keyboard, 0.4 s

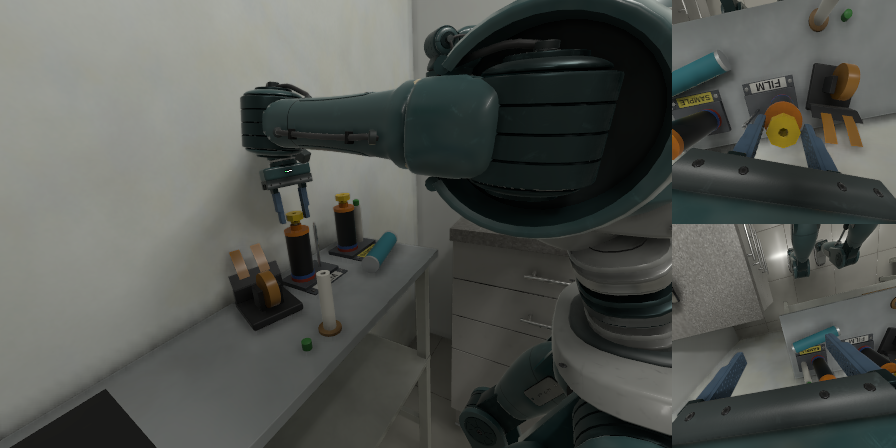R 257 68 815, 0 100 0, -61 0 -80, 110. L -123 207 726, 7 99 -12, -87 1 -49, 50. Base. Camera 385, -3 31 95, 99 11 0

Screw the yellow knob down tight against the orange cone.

L> r1 w1 q47
